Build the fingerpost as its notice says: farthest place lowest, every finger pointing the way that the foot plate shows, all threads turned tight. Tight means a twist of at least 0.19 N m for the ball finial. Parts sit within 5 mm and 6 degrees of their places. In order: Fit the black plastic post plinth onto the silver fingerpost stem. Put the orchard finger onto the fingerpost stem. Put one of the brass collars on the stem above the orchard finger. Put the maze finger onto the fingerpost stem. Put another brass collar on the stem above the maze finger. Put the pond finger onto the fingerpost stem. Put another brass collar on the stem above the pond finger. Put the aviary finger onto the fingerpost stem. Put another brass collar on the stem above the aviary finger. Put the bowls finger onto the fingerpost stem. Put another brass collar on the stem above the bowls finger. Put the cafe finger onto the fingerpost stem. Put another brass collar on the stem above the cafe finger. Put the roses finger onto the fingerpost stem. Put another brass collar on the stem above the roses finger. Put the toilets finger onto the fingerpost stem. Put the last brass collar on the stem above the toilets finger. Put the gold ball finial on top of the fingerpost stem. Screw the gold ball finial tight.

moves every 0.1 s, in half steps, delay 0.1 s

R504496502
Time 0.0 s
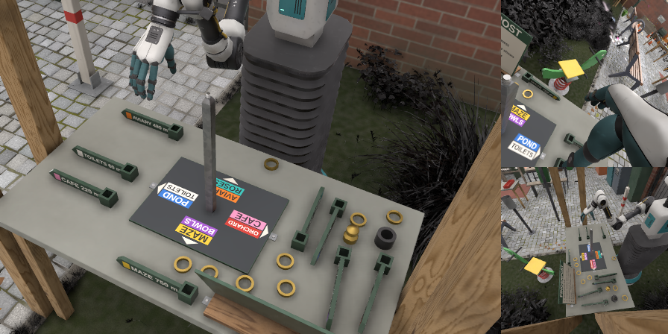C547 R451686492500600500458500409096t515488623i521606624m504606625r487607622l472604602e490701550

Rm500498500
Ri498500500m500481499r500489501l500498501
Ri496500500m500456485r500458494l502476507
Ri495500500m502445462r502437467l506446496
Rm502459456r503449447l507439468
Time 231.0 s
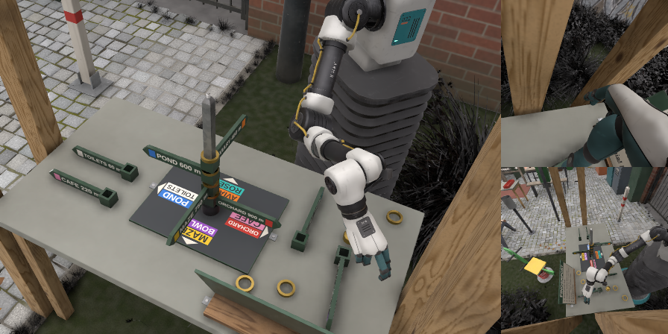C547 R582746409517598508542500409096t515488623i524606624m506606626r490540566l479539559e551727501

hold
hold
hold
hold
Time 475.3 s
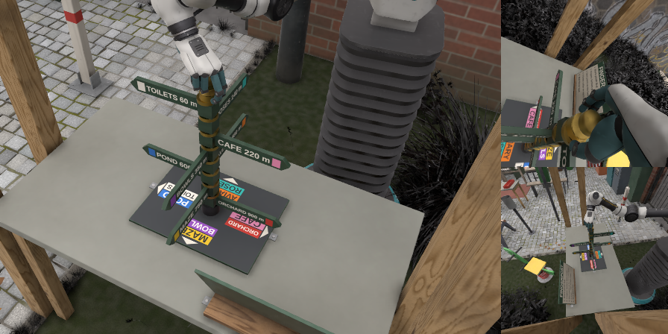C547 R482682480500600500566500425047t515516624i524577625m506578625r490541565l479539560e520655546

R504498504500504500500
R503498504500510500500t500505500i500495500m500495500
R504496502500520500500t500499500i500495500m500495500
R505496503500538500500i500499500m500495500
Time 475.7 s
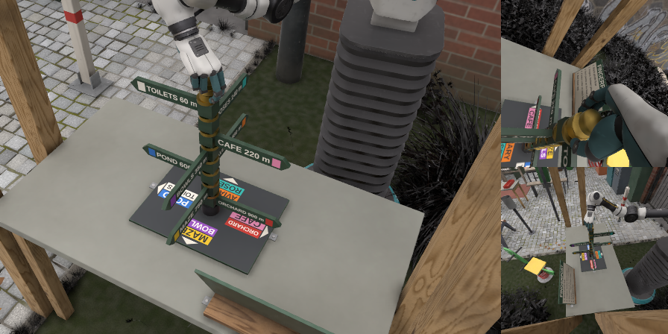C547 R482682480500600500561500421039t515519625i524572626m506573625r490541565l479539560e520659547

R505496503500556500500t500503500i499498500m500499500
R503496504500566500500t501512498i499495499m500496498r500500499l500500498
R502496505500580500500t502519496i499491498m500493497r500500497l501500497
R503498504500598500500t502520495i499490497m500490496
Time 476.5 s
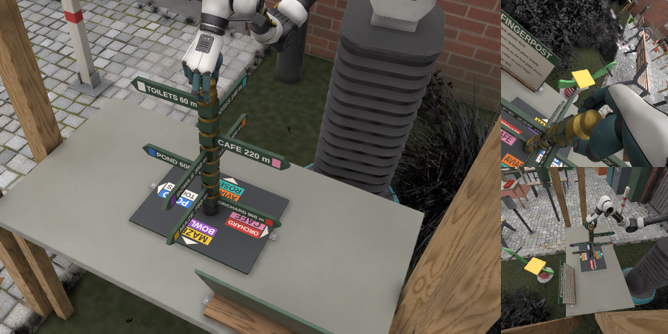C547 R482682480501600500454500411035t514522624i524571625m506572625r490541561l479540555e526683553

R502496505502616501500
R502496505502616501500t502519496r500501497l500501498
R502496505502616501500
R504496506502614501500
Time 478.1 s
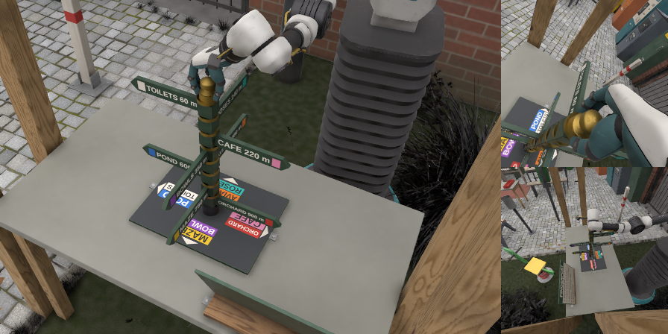C547 R482682480500600500414500551035t517521624i524572625m506572625r490543556l478541551e545661530

R504496504500434500500t498497500i500503500m500504500r500499500
R503496504500422500500t498495500i500505500m500506500
R503498504500410500500t498495500i500505500m500506500r500499504l500499504
R501498503500396500500m501503500l500499503
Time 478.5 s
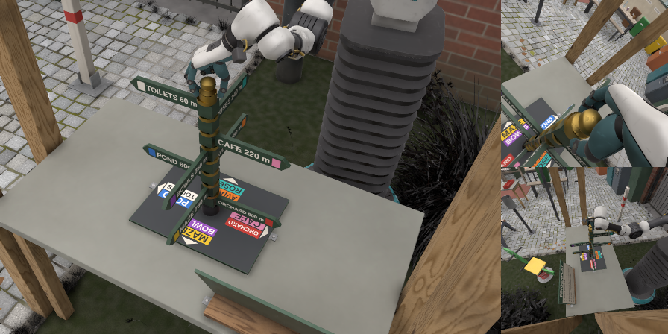C547 R482682480500600500400500500046t515517625i524577626m506578626r490541557l478541552e544677537

R501498503502388501500t500499500m501500500r500499507l501497504
R502494501500386500500l501498503
R504494502500386500500r500500504l501499503
R504494502500386500500r500500502
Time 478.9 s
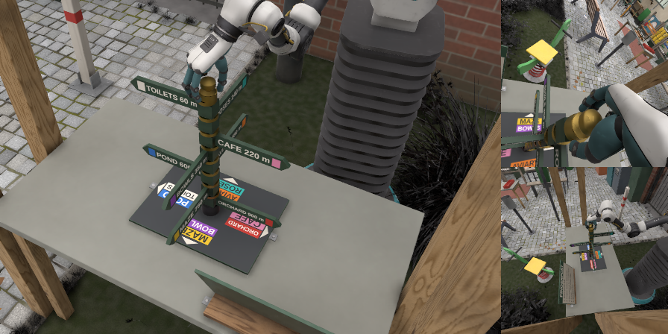C547 R482682480500600501429500430048t515516625i524578626m507578626r490540564l479538557e534684547

R504496502500384500500r500500502l500500502
R504496502499386497500
R504496502499386497500
R504496502499390497500
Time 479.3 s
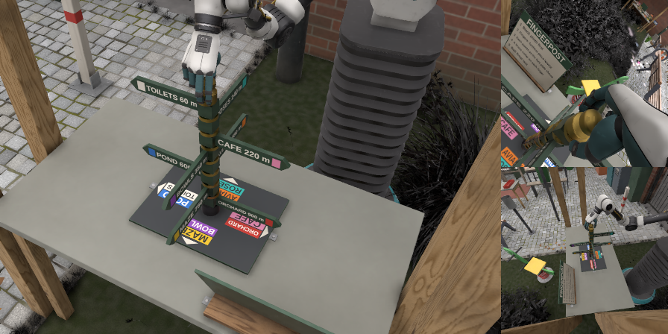C547 R482682480499600501501501400047t515516625i524578626m507578626r490540566l478538559e522678554

R504494502499408497500l501501501
R502494501499434497500
R504494502498446499500
R504496502500450500500
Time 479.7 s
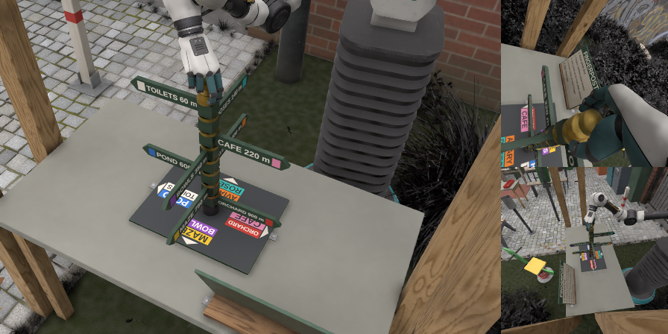C547 R482682480500600500552500415047t515516625i524578626m507578626r490540566l479539560e520663549

R504496504500462500500
R505496503499480502500
R504496504499494502500
hold
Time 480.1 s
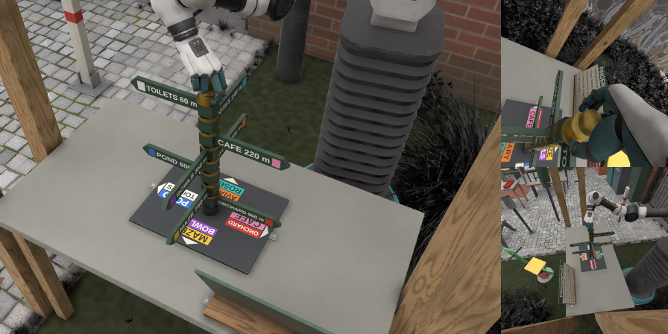C547 R482682480500600500567500426047t515516625i524578626m507578626r490540566l479539560e520654546

hold
R504496502500502500500t500505500i500495500m500494500
R504498502500506500500
R505498503500512500500t500505500i500495500m500494500
R504498504500520500500t500505500i500494500m500494500
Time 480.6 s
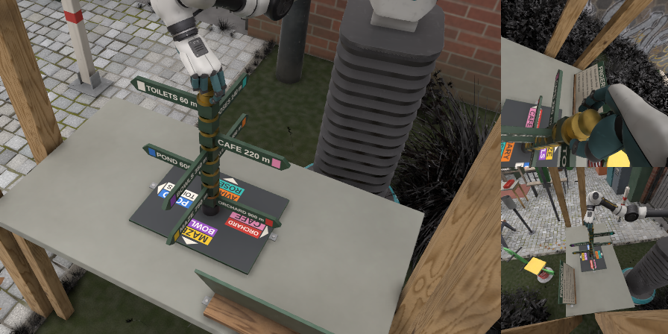C547 R481682480500600500565500424039t515519625i524574626m507573626r490540566l479539560e520657546

R504496504500538500500t500499500i500494500m500499500
R504496504500556500500t501501499i500499499m500498499
R504498504500568500500t502512498i499496499m499494498r500500499l500500499
R503496504500578500500t503524494i498492497m499489496r500500497l500500497
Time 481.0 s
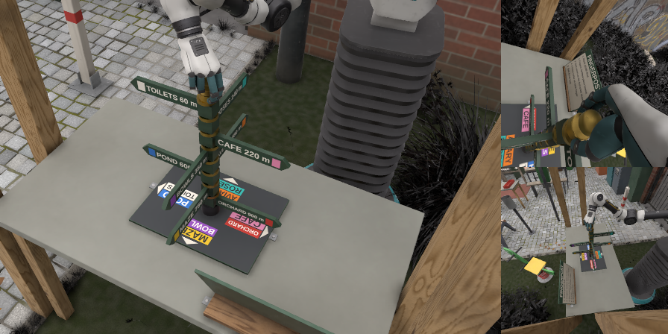C547 R482682480500600500540500408038t514519624i525571625m507572626r490540566l479539560e519671552

R504496502500584500500t502521495i498490498
R502496501499586502500t503521495i498489498m500487496r500500497l501500497
R502496501500574500500t502518496i498491498m500488496r500500497l501501498
R502496501500554500500l501501498
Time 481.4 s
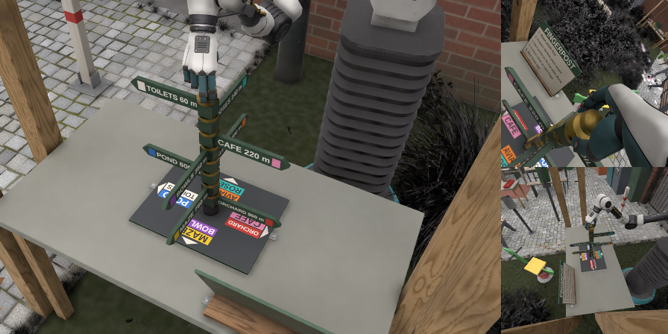C547 R482682480500600500484500401034t515522624i524571625m506572626r490540563l479539556e524682554

R502496501500538500500r500500497l500500498
R501496503500532500500t503521495i499490498m499488496l500500498
R501496503500530500500t503524493i499489497m499487495r500501497l500500498
R501496503502530501500t503527492i498487497m499485495r500501497l500501498
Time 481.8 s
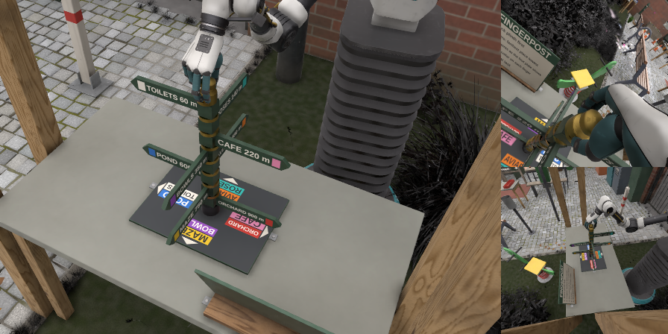C547 R482682480501600500457500410034t514522624i524571625m506572626r490540560l479540554e528684552

R503496504501530503500l500501498
R503494504499532502500r500501498
R501496503500532500500l500501499
R501496503500532500500
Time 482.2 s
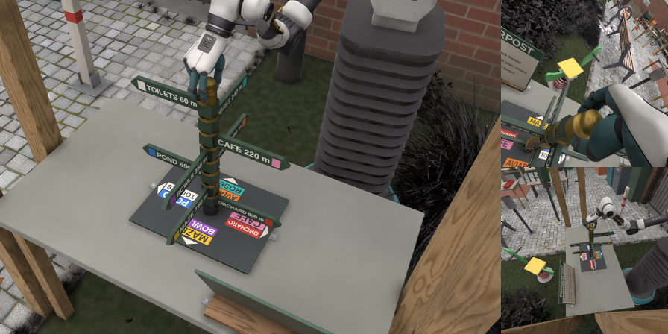C547 R482682480500600500439500421034t515522624i524571625m506571626r490541557l478541552e532685549

R501496503502530501500r499502499
R503496504502530501500
R503496504500530500500
R503496504500532500500
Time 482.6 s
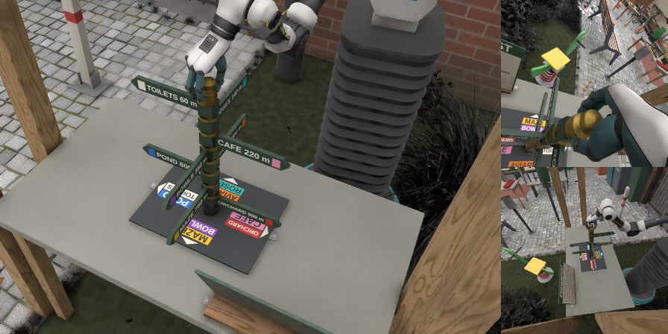C547 R482682480500600500423500436034t515522624i524571625m506571626r490543556l478542551e536685546

R503496504500532500500
R503496504502532501500
R503496504502530501500
R503494504502530501500
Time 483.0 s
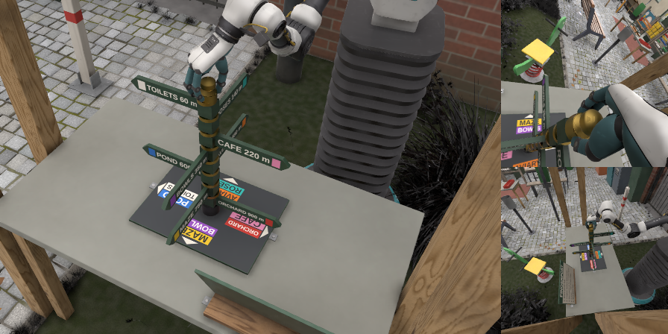C547 R482682480500600500411500454034t515522624i524571625m506571626r490543556l478542551e539683543

R502496505500532500500
R502496505500532500500
R502494505500532500500
R502494505502532501500
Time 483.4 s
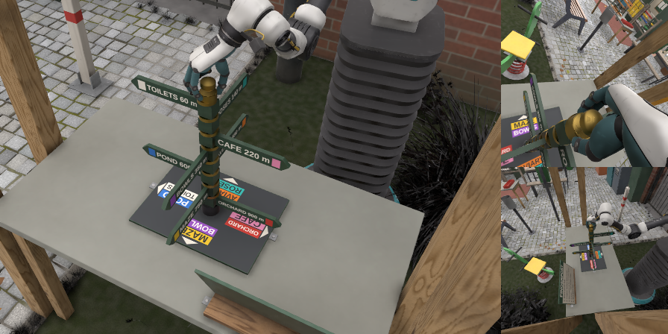C547 R482682479500600500403500474034t513522624i524570625m506572626r490543556l478542551e542681540

R502496505502528501500
R502496505500520500500
R503494508500514500500t507526493
R503494508500512500500
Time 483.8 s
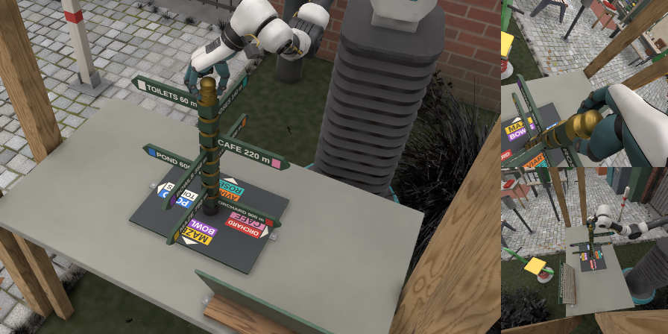C547 R482682479500600500401500490034t511522624i524570625m506572626r490543556l478542551e543679538

R503496504500500500500
hold
Rt509526492
hold
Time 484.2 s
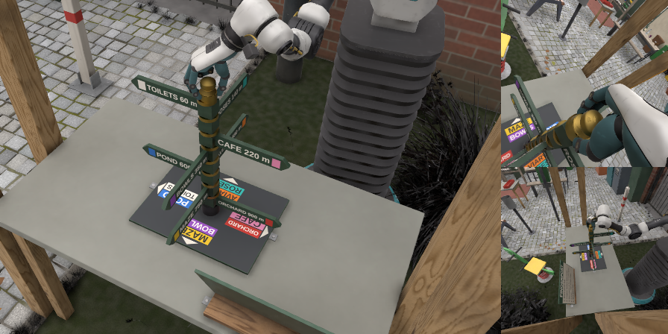C547 R482682479499600499400499490034t512522624i524570625m506572626r490543556l478542551e543679538

hold
R503496504500502500500
R502494505500508500500t509531490i497485496m500482493
R504494506500516500500t509533489i497485495
R504494506500522500500
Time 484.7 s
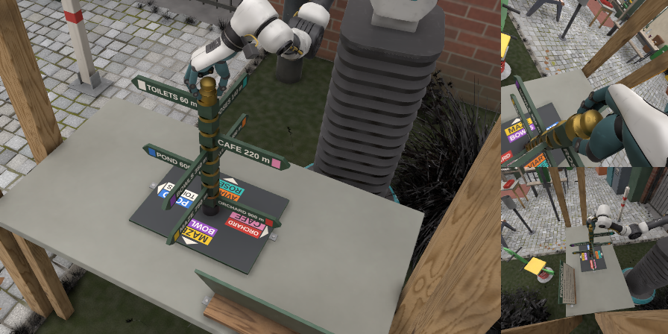C547 R482682479499600499400499493034t512522624i524570625m507572626r490543556l478542551e544678537

R504494506500522500500
Rt510533489
hold
hold
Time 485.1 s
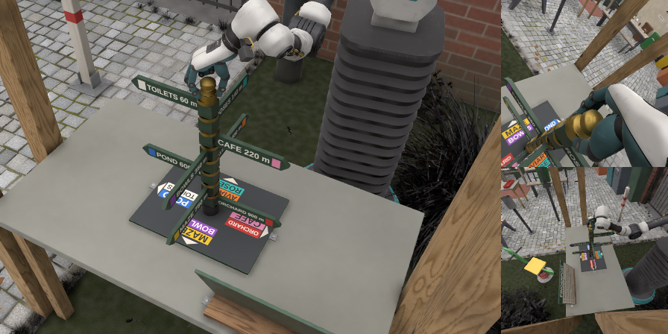C547 R482682479499600499400499503033t512522624i525569625m507572626r490543556l478542551e544677536

R504494506500508500500t512533488m498481492
R504494506500514500500
R504494506501516498500
R504494504501514498500
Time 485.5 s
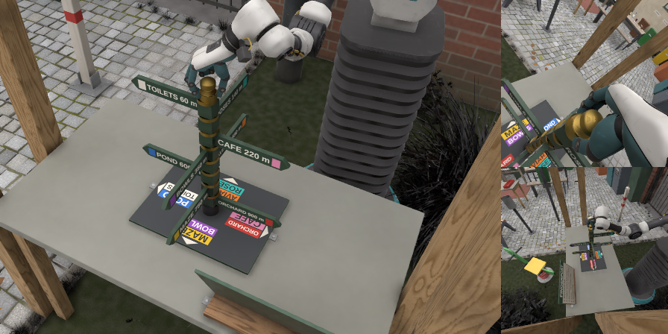C547 R482683479500600499400500509033t513522624i525570625m507572626r490543556l478542551e544676536

R504494504500510500500
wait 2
R504492506t509525493i497488497m499485495
Rt503509498i499496499m500495498
R504490506t500499500i500501500m500501500
R504486504t500497500i500503500m500503500
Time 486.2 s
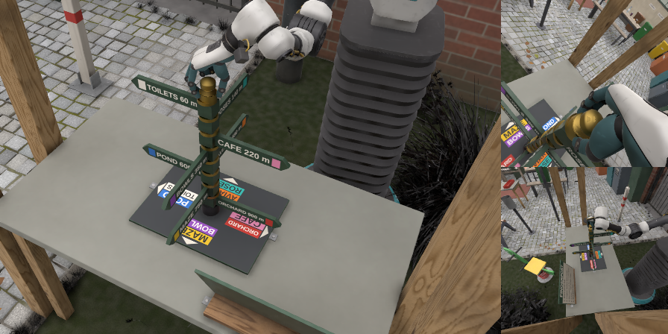C547 R482682479499600499401500513035t513522624i525570625m507573626r490543556l478542551e545675535

R503470504t500495500i500505500m500505500
R502454501499500502500t501488500i499512500m500511500r500498504l501498503
R494432499499498502500t502490500i499511500m499508500r500499504l500499503
R480418499t502495500i499506500r500498507l501498506
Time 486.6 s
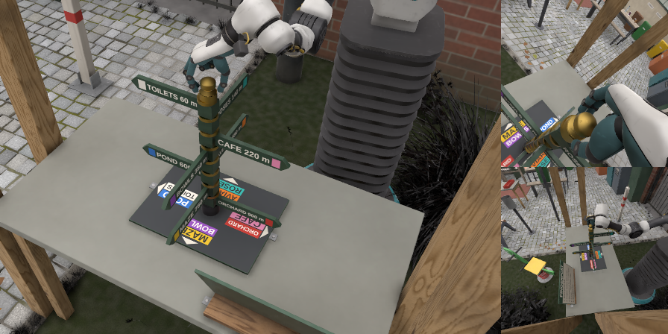C547 R481678480499600499401499514047t513516624i525577625m507578626r490542557l478541552e544672534

R447428503499496502500m500500499r500500504l500499503
R417450510498494504500i500499500r500500503l500500503
R402464531496494503500t500501500r500500502l500500502
R405466551495494502500r500500502
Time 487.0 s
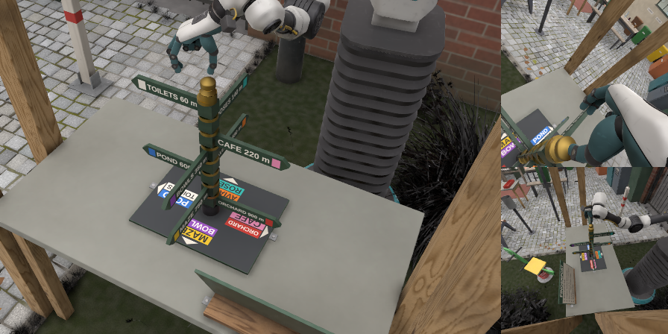C547 R469664481497600498401498510057t515511624i524583625m507582625r490541563l478540557e536656534

R418470562495498502500r500500502
R428474563495500502500l501500501
R450478560495502502500r500499501
R474482552495500502500r500499501
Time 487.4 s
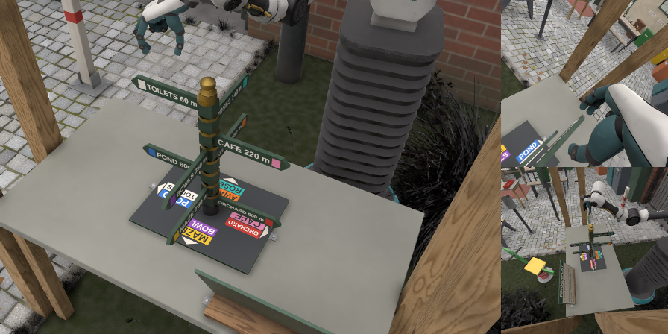C547 R451659492497600495400498509057t515511624i524583625m507582625r490541565l479539559e526654541

R493490532
R500494513499500502500
hold
hold
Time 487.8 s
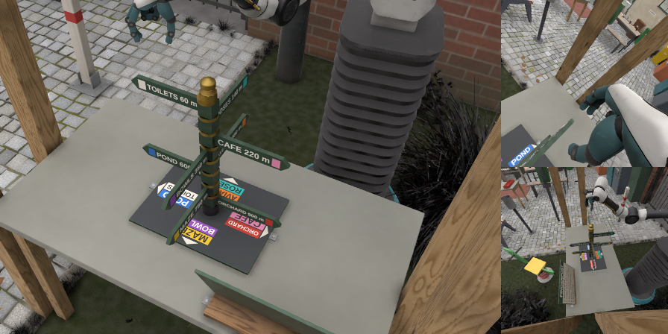C547 R449658498496600493400497509057t515511624i524583625m507582625r490540566l479539559e524657543

hold
hold
R504496504
hold
hold
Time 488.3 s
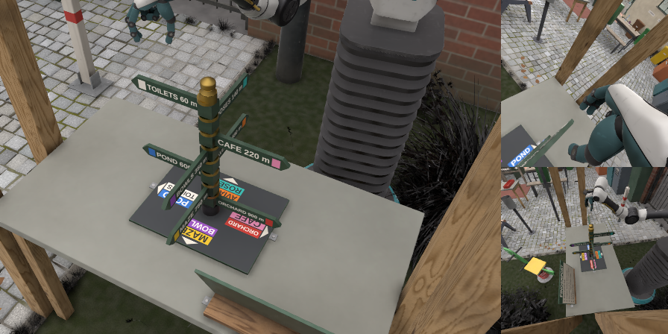C547 R449658498496600493400497509057t515511624i524583625m507582625r490540566l479539559e524657543

hold
hold
hold
hold
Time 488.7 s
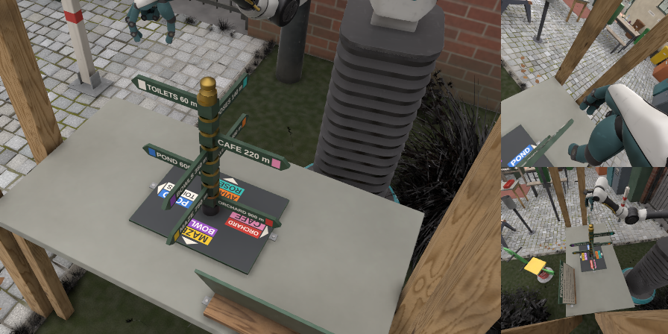C547 R449658498496600493400497509057t515511624i524583625m507582625r490540566l479539559e524657543

hold
hold
hold
hold
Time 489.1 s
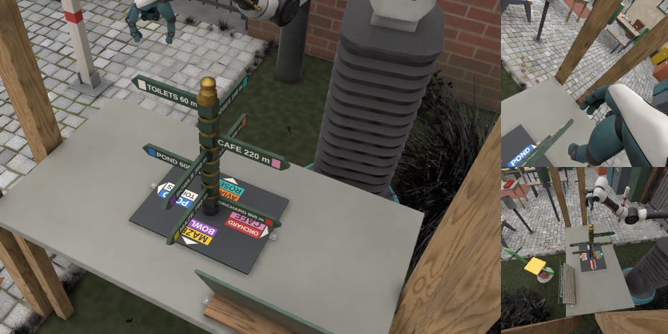C547 R449658498496600493400497509057t515511624i524583625m507582625r490540566l479539559e524657543

done
